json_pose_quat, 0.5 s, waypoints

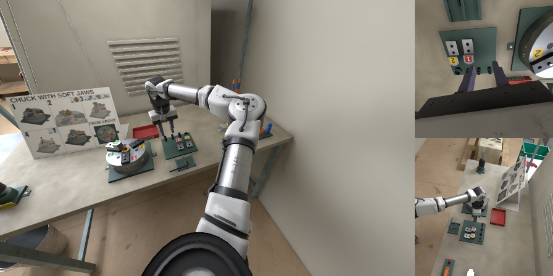R 799 94 117, 1 1 -100, -38 93 1, 38. Base. Camera 252 -14 547, 73 -12 -67, -16 -99 0
{"arm": {"position": [0.799, 0.094, 0.117], "rotation": [0.007, -0.192, 0.981, 0.004], "gripper": 0.038}, "base": [0.000, 0.000, 0.000]}

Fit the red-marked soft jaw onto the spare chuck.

{"arm": {"position": [0.809, 0.049, 0.065], "rotation": [0.005, -0.098, 0.995, 0.001]}}
